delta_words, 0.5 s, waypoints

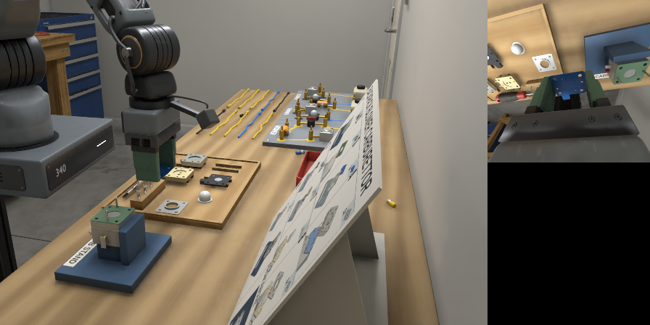R -140 285 714, 1 100 0, -26 1 -97, 52. Base. Camera 1221, 0 36 93, 100 -1 0

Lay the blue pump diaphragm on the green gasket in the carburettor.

R left 44 up 6 near 98 tipaway 0 close 1 B500500500
